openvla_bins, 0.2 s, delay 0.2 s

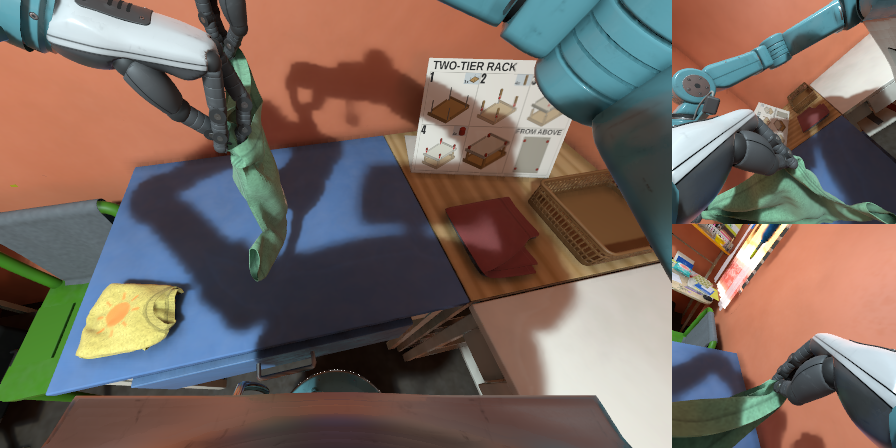R -162 -259 360, -29 38 88, -78 -62 1, 0, tips 14 44 122, 21 51 125, 4 52 124. L -121 -94 272, 18 51 84, -92 38 -3, 0, tips 10 -48 122, 20 -37 120, 5 -56 128. Base. Head 0 55. Camera 1316, 0 -57 -82

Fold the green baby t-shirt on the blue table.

128 127 128 128 127 128 0 128 128 128 128 128 128 128 128 128 128 127 127 128 128 128 0 128 128 128 128 128 128 128 128 128 128 128 128 128 128
